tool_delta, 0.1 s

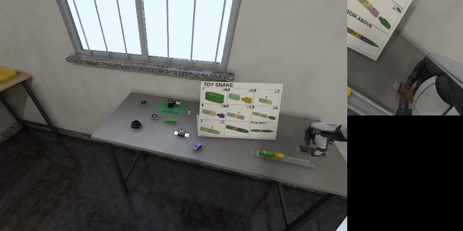R 642 619 514, 4 100 0, 27 -1 96, 8, tips 24 46 154, 25 87 156, 9 62 105, -14 57 94, -30 55 85. Base. Camera 678, 0 63 78, 100 0 0

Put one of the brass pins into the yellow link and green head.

R455516502499499500496t500502499i501497499m500500500r500500499l500500499 B500500500
